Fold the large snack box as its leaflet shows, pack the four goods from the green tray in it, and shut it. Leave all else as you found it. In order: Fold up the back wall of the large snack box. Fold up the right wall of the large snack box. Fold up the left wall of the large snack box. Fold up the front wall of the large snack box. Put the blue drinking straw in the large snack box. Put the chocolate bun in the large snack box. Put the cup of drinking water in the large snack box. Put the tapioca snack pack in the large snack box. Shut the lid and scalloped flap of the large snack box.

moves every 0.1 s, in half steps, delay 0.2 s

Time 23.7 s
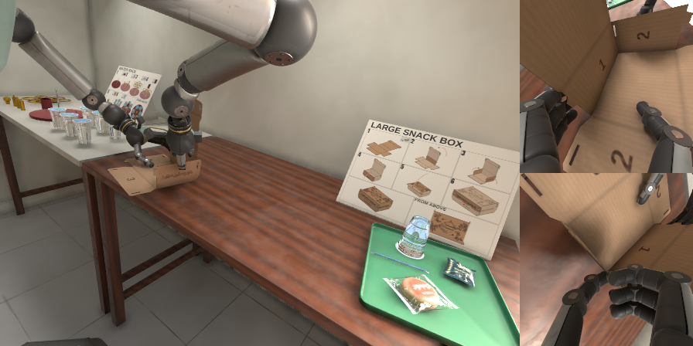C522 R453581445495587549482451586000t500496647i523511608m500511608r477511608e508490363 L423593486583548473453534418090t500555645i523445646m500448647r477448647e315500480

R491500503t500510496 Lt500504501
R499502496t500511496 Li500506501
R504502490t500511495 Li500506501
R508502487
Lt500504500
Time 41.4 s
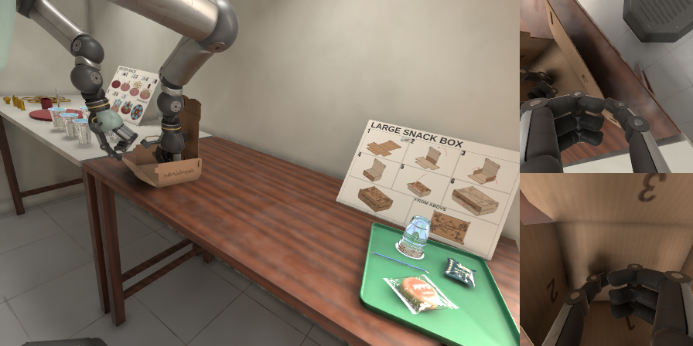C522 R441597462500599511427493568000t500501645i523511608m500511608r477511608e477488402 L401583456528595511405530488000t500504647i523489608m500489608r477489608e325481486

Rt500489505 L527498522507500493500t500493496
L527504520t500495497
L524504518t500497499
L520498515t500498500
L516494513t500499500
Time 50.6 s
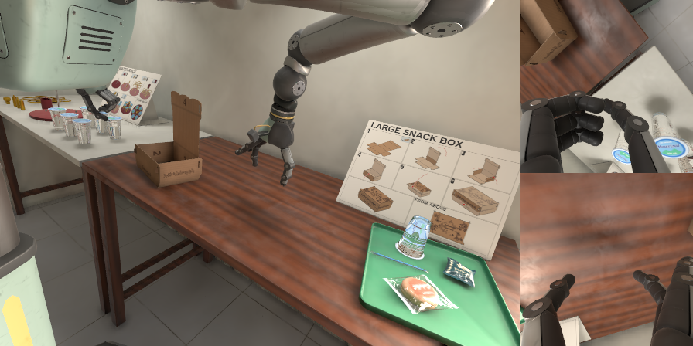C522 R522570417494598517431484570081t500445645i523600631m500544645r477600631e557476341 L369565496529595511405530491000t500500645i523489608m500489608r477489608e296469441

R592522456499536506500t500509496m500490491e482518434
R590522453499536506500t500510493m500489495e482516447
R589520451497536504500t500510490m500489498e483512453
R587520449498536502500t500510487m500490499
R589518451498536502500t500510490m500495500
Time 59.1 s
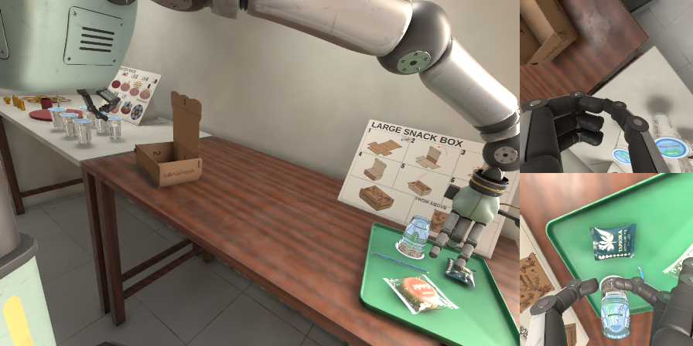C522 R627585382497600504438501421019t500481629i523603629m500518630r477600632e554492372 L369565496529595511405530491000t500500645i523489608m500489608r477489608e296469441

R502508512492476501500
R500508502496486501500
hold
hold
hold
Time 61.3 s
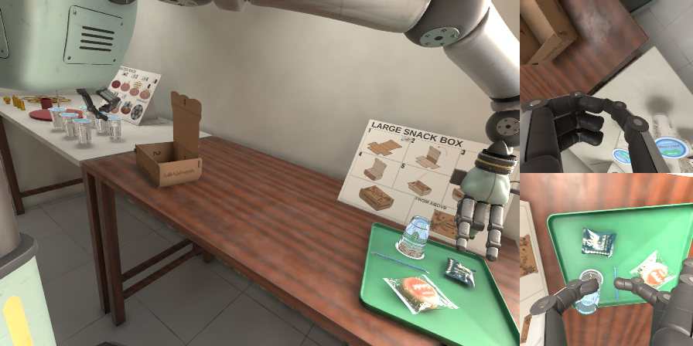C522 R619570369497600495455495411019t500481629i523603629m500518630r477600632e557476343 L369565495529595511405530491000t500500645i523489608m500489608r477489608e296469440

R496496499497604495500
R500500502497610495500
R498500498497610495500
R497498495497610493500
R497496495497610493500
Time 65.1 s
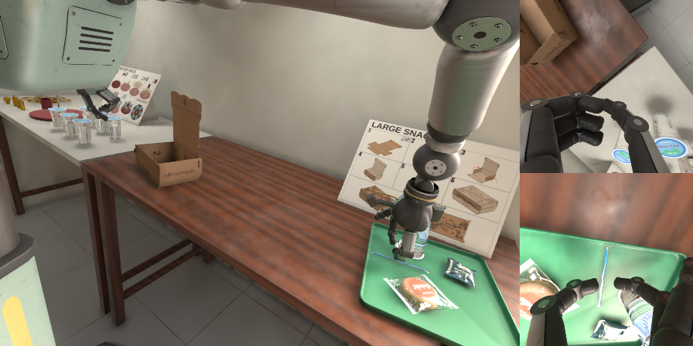C522 R593596379502599512520488597019t500481629i523603629m500518630r477600632e553479324 L369565496529595511405530491000t500500645i523489608m500489608r477489608e296468441

R496514497
hold
hold
R498500500
Rt500501501m500498500r500503497
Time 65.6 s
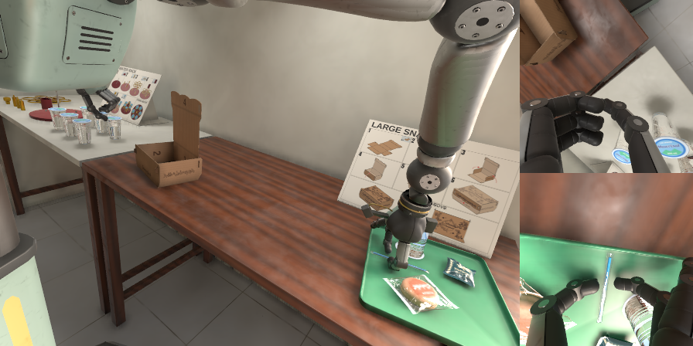C522 R592601379503599512521488597019t500481628i523603629m500518630r477600632e554478328 L369565496529595511405530491000t500500645i523489608m500489608r477489608e296468441

Rt500504501m500495500
hold
Rm500495500
Rt500503501m500495500
Rt500503501m500495500
Rm500495500
Rt500503500m500495500
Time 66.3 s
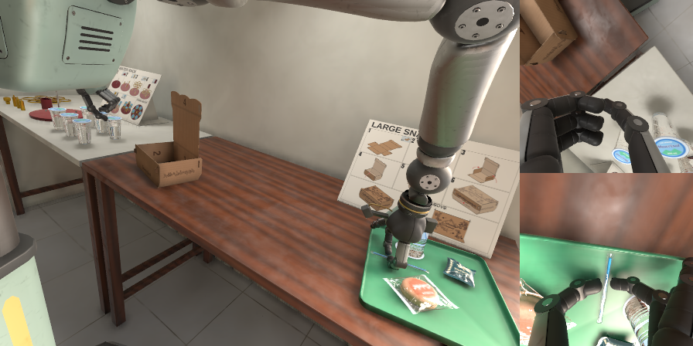C522 R592601379502599512521488597008t500486628i523603629m500511631r477599632e554478328 L369565496529595511405530491000t500500645i523489608m500489608r477489608e296468441

Rt500503500m500495500
Rt500499500m500499499
Rt500501499i500498502m500497498r500502498
Rt500502498i500494505m500495496r500499501
Rm500496498r500496503
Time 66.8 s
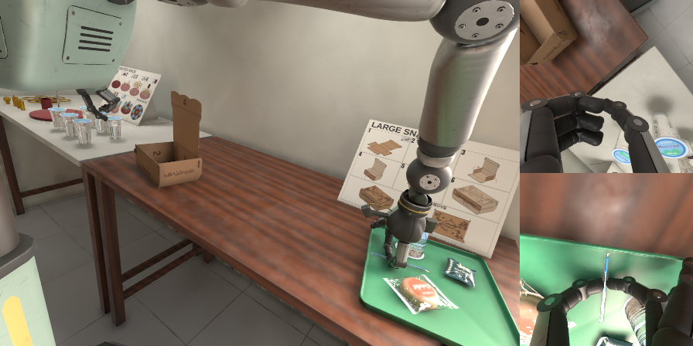C522 R592600379503599512521488597001t500488629i523603629m500507631r477599632e554478328 L369565496529595511405530491000t500500645i523489608m500489608r477489608e296468441

Ri500494505m500496498r500495504
R498498498t500502499i500494505
Ri500494505r500495504
Rt500503499i500494505r500497502
R498498498
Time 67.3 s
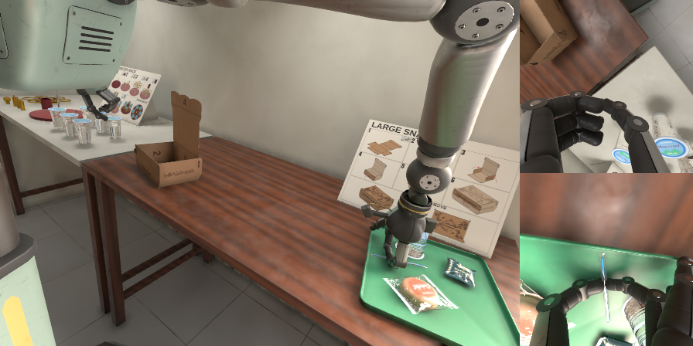C522 R592601379503599512521487597000t500488628i523598633m500506630r477594636e554478327 L369565496529595511405530491000t500500645i523489608m500489608r477489608e296468441

R498492498
R498484498
R498480498
R498478500e502490498
R498472500e499490494
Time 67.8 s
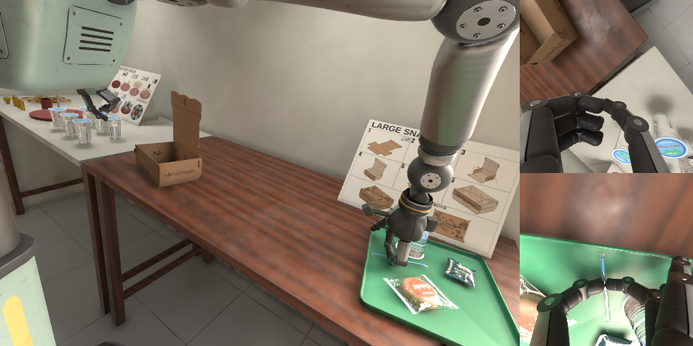C522 R592599379502599512520487597000t500489628i523593637m500506630r477588641e553478326 L369565496529595511405530491000t500500645i523489608m500489608r477489608e296468441

R491466503498498500500
R463462514497490504500
R429464525495480507500
R408472530495476507500
R400478531494476509500
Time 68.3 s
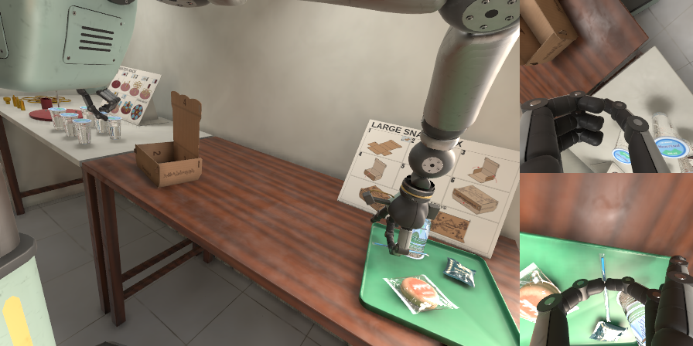C522 R587591381500599511516489598000t500489628i523592638m500506630r477588641e552476322 L369565496529595511405530491000t500500645i523489608m500489608r477489608e296468441

R396482530494478509500
R394484530494480509500
R394484530495480507500e505508521
R394486528497482508500
R394486528497482508500
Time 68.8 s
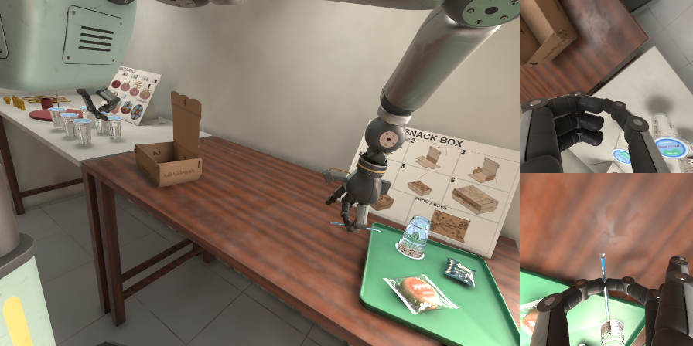C522 R560585389491600505495495600000t500489628i523592638m500506630r477588641e553476325 L369565496529595511405530491000t500500645i523489608m500489608r477489608e296468441

R393486526497482508500
R394486528499484508500
R392486530499486508500
R394486530499486506500
R396488530499486504500
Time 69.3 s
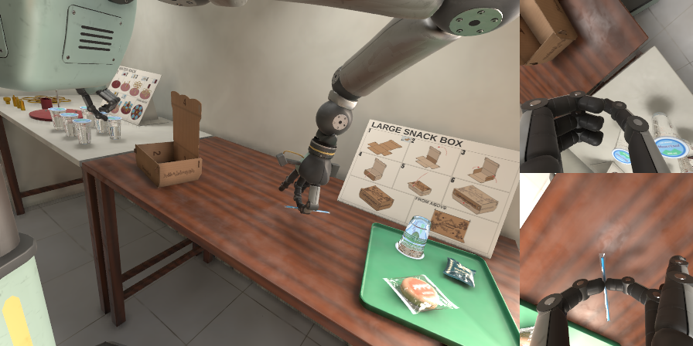C522 R532582397485599501479496598000t500489628i523592638m500506630r477588641e556476335 L369565496529595511405530491000t500500645i523489608m500489608r477489608e296468441

R396488530499488504500
R396486532499490504500
R396486532501490504500e498504601
R397486534502492502500e493500608
R399486537502494500500e481506619
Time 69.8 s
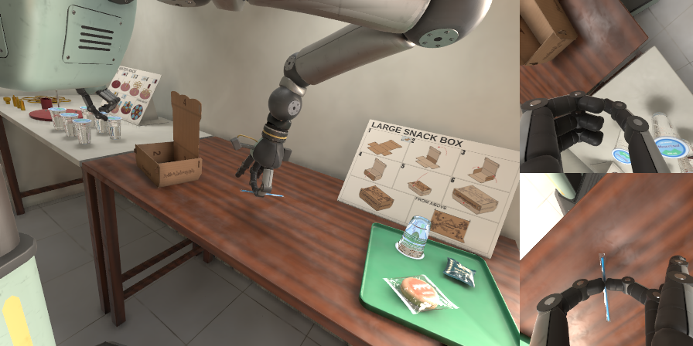C522 R503579406482598498468496595000t500489628i523592638m500506630r477588641e558478359 L369565496529595511405530491000t500500645i523489608m500489608r477489608e296468441

R397488538502494500500e472508623
R398488541504496501500e460504623
R402486545504498499500
R403486548505500497500
R405488552505502497500e424496620
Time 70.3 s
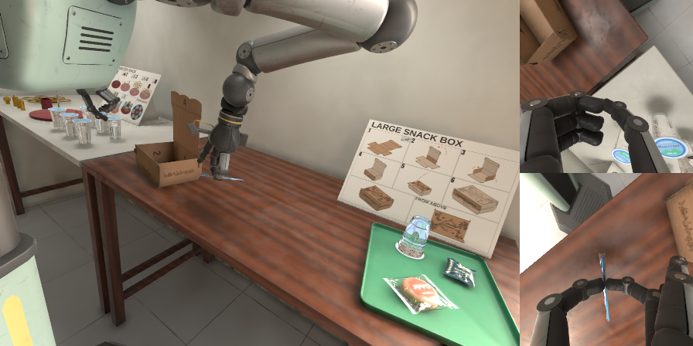C522 R476576418482598499463494593000t500489628i523592638m500506630r477588641e549479392 L369565496529595511405530491000t500500645i523489608m500489608r477489608e296468441

R408488558507504495500e417486613
R413490561507506493500e411486601
R418490568507508493500e405490588
R426492573506512491500e405494576
R435496581507514491500e403496564
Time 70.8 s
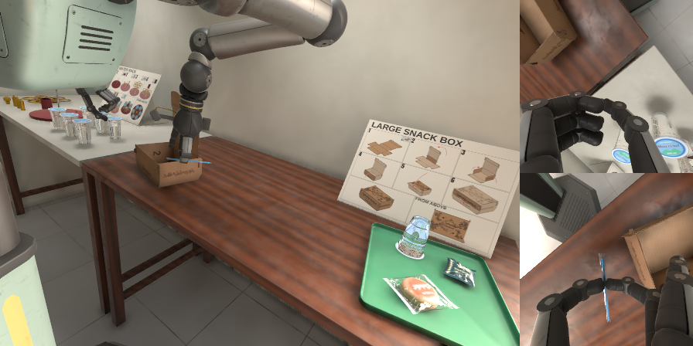C522 R452573434488599505466491594000t500489628i523592638m500506630r477588641e525477421 L369565496529595511405530491000t500500645i523489608m500489608r477489608e296468441

R440502584507516491500e409500552
R453512578507516493500e423504539
R466518563505516495500
R485514534
hold
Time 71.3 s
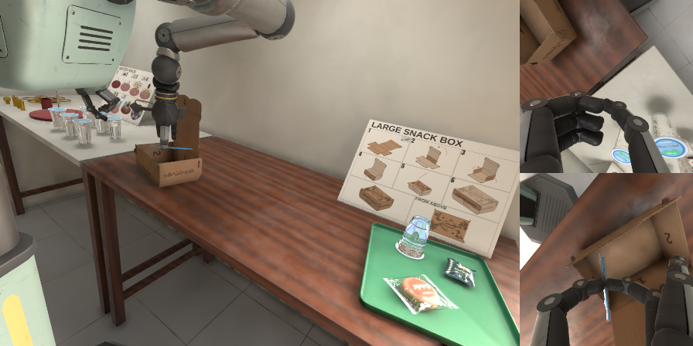C522 R436574456497599511479489597000t500489628i523592638m500506630r477588641e503477434 L368565496530595511405531491000t500500645i523489608m500489608r477489608e296468441

R504500499502500500500
R503498496
R500502498
R500524498
R502550500t500503498i500499501m500497499
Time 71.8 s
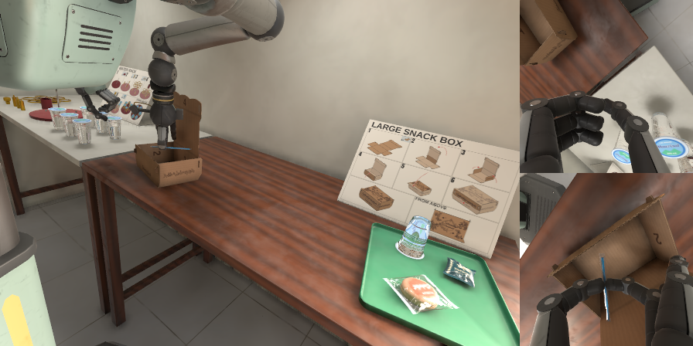C522 R435575459498599512481488597000t500489628i523592638m500506630r477588641e501478435 L369565496529595511405530491000t500500645i523489608m500489608r477489608e296468441

R502562500
R502562500
R502560500
R502556500e488534498
R500546500e488522500
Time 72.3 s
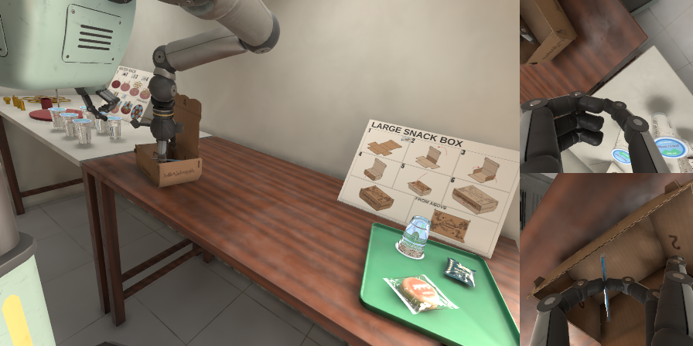C522 R435590460498599511481488598000t500489628i523591639m500506630r477588641e499488434 L369565496529595511405531491000t500500645i523489608m500489608r477489608e296468441

R500532500
R502516498
hold
hold
hold
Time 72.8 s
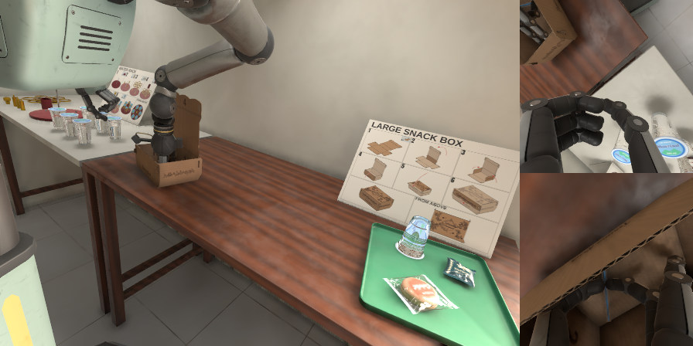C522 R435599460498599512481488597000t500489628i523590639m500506630r477588641e498492434 L368565496530595511405531491000t500500645i523489608m500489608r477489608e296468441

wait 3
R502498498
hold
hold
Rm500497499r500502498
Rt500501500m500499500r500501499
Rt500499500i500501500m500501500r500501500
hold
